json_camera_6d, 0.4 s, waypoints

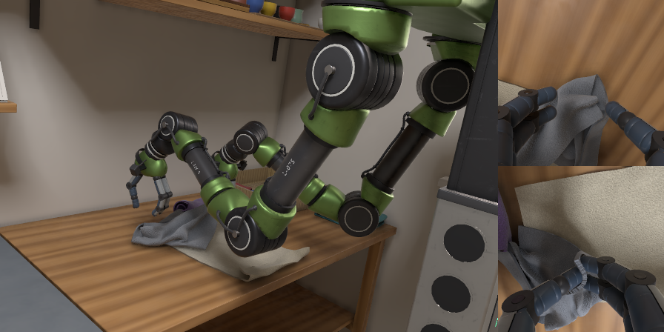R -94 109 1298, -21 93 29, 74 34 -57, 0, tips 0 -5 142, 12 6 144, -12 6 145. L -270 106 1185, -14 96 24, -90 -22 37, 52, tips 0 35 146, 12 -34 146, -12 -34 147. Base. Camera 533, 13 -96 -23
{"right": {"position": [-0.094, 0.109, 1.298], "rotation": [0.635, -0.096, 0.767, 0.744, 0.345, -0.573], "gripper": 0.000, "thumb": [0.000, -0.005, 0.142], "index": [0.012, 0.006, 0.144], "middle": [-0.012, 0.006, 0.145]}, "left": {"position": [-0.270, 0.106, 1.185], "rotation": [-0.413, 0.160, -0.897, -0.900, -0.222, 0.375], "gripper": 0.052, "thumb": [0.000, 0.035, 0.146], "index": [0.012, -0.034, 0.146], "middle": [-0.012, -0.034, 0.147]}, "base": [0.000, 0.000, 0.000]}

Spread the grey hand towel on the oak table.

{"right": {"position": [-0.088, 0.109, 1.300], "rotation": [0.646, -0.101, 0.757, 0.735, 0.349, -0.581], "gripper": 0.000, "thumb": [0.000, 0.012, 0.133], "index": [0.012, -0.008, 0.137], "middle": [-0.012, -0.009, 0.137]}, "left": {"position": [-0.268, 0.105, 1.191], "rotation": [-0.422, 0.157, -0.893, -0.896, -0.222, 0.384], "gripper": 0.052, "thumb": [0.000, 0.035, 0.146], "index": [0.012, -0.034, 0.147], "middle": [-0.012, -0.034, 0.147]}, "base": [0.000, 0.000, 0.000]}
